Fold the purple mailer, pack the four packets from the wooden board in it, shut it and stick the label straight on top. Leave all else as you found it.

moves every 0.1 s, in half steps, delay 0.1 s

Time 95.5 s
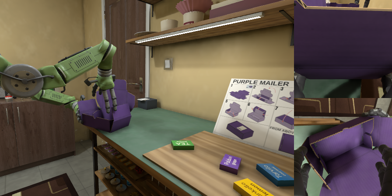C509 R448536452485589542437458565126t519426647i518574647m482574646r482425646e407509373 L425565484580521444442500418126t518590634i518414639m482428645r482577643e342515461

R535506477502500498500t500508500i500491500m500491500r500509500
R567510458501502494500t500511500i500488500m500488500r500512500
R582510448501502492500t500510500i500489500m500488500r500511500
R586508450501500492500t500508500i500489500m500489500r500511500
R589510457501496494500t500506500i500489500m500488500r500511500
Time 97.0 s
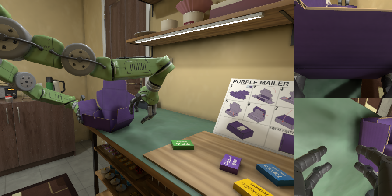C509 R492551438461586533428449547048t519466647i518530647m482530647r482469647e447492383 L425565484580521444442500418126t518590634i518414639m482428645r482577643e342515461

R496506501t500502500i500499500m500499500r500502500
R498502498500500500500t500505499i500495499m500496499r500505499
Rt500502500i500505501m500506501r500495501
hold
hold
Ri500502500r500498500
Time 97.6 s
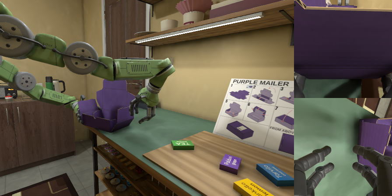C509 R492551438460585533429448547041t519471646i518528647m482528646r482472647e448492383 L425565484580521444442500418126t518590634i518414639m482428645r482577643e342515461

hold
R498500498
hold
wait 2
R488508512499498506500
R475514526498494514500
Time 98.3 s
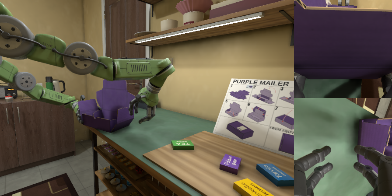C509 R491552439458585533429447547042t519471646i518529647m482529647r482471646e448491384 L425565484580521444442500418126t518590634i518414639m482428645r482577643e342515461

R466506529500496514500
R463496525503500508500
R459492524505500505500
R459492524505500505500
R459496524503500508500e485510506 Le500496500
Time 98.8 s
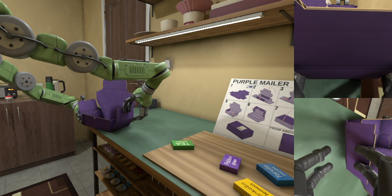C509 R481551446451580533433440544042t519471646i518529647m482529647r482471646e445491387 L425565484580521444442500418126t518590634i518414639m482428645r482577643e342515461

R459502526505500509500
R459506526505500507500
R459506526
R459508526500500498500
R461512524495500491500
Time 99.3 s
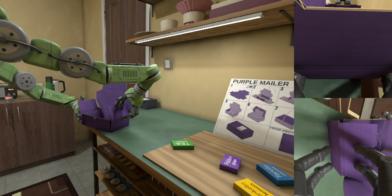C509 R470552454448578535436437543042t519471646i518529646m482529647r482471646e439496388 L425565484580521444442500418126t518590634i518414639m482428645r482577643e342515461

R467516521487498482500
R474516516482500474500
R480516513480500471500
R483518508480500471500
R489520506480500471500
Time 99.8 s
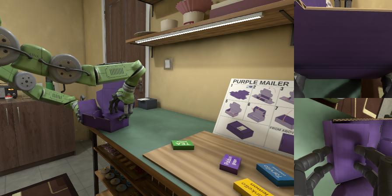C509 R464556458468592522423461551042t519471646i518528646m482529646r482471646e428501391 L425565484580521444442500418126t518590634i518414639m482428645r482577643e342515461

R490524503479500469500
R492526503479500469500
R492528503479500469500i500501500
R494530503482500472500
R496532501485500478500t500501501i500501501
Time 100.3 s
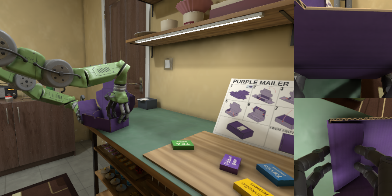C509 R463562458495600504417494556043t519470646i518529646m482529646r482470646e419505395 L425565484580521444442500418126t518590634i518414639m482428645r482577643e342515461

R498524498t500501500i500499500m500499500r500502500
R498512498497500496500t500504499i500493499m500493499r500507499
Rt500506498i500490498m500491498r500509498
Rt500506498m500491498r500509498
Rt500504499i500497499m500497499r500506499
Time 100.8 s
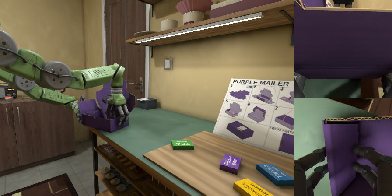C509 R463565458500600500417500556036t519472646i518524646m482524645r482472646e418505396 L425565484580521444442500418126t518590634i518414639m482428645r482577643e342515461

Rt500502500i500501500m500501501r500504500
Rt500501500i500502500m500502501r500502500
R500504498t500509498i500492498m500492498r500513497
R501506496t500511497i500489497m500489497r500516495
R503506495t500513497i500486496m500486496r500518495
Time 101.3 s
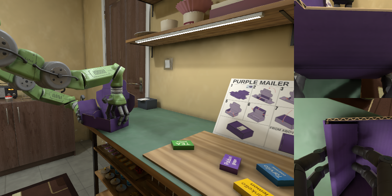C509 R463565458500600500417500556030t519475645i518521645m482521645r482476645e418506395 L424565484580521443442500418126t518590634i518414639m482428645r482577643e342515461

R503504495t500512497i500487497m500487497r500518495
R502504498t500512497i500489497m500488497r500518495
R502504498t500512496i500489497m500489497r500519494
R501504496t500512496i500488496m500488496r500519493
R503504495t500512496i500486496m500486495r500519493
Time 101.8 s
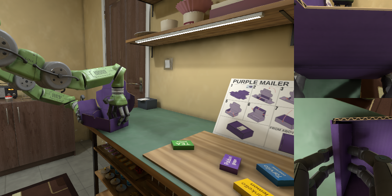C509 R465565457500600500417500556017t519482644i518515644m482515644r482483645e418506395 L424565484580521443442500418126t518590634i518414639m482428645r482577643e342515461

R505504495t500512495i500484494m500484493r500520492
R507504493t500513495i500483493m500482493r500521491
Ri500482492m500481492
Rt500514494i500480491m500480491r500522490
R503506495i500479491m500479491r500523489
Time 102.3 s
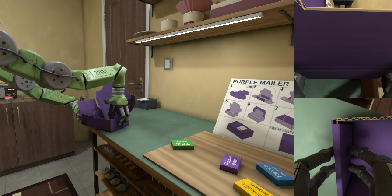C509 R465565457500600500417500556015t519484644i518515644m482515644r482484645e419506395 L424565484580521444442500418126t518590634i518414639m482428645r482577643e342515461

R503508495t500515493i500478490m500478490r500524488
R503510495t500516493i500477490m500476489r500525488
Rt500517492i500476489m500475488r500526487
Ri500475488m500474488r500527486
R503512495t500518491i500474487m500473487r500528485
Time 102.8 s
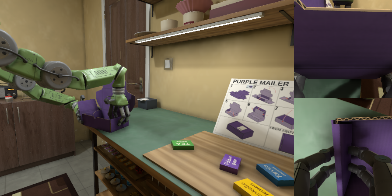C509 R466565457500600500417500556015t519484644i518515644m482515644r482484644e419505395 L424565484580521444442500418126t518590634i518414639m482428645r482576644e342515461

Rt500519491i500473487m500472486r500529485
Rt500520490i500472486m500471485r500530484
Ri500471485m500470484r500531483
Rt500521489i500470484m500470484r500532482
Ri500475487m500474486r500531482
